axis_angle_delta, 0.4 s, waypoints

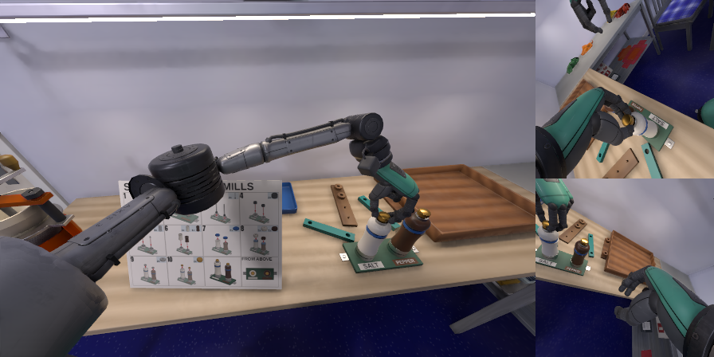R 342 -444 271, -1 -1 -100, 100 -1 -1, 28, tips 15 25 125, 24 68 125, 7 68 125, -10 40 66, -22 39 60. L 461 -181 179, -1 0 -100, 15 99 0, 16, tips 16 -31 124, 23 -63 125, 6 -62 125, -10 -43 56, -22 -42 51. Base. Camera 122 20 509, 77 19 -60, 22 -98 -2

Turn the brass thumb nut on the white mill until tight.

right position: 0.0 0.0 0.0; gripper: 2.7; thumb: -0.1 0.1 -0.1; index: 0.0 0.0 0.0; middle: 0.0 0.1 0.0; ring: 0.0 0.0 0.0; little: 0.0 0.1 -0.1
left position: -0.1 -0.1 -0.1; rotation: -0.02 0.01 -1.00 23.1; gripper: 1.7; thumb: 0.0 0.1 0.0; index: 0.0 -0.1 0.0; middle: 0.0 -0.1 0.0; ring: 0.0 0.0 0.0; little: 0.0 0.0 0.0
base: 0.0 -0.1 0.0
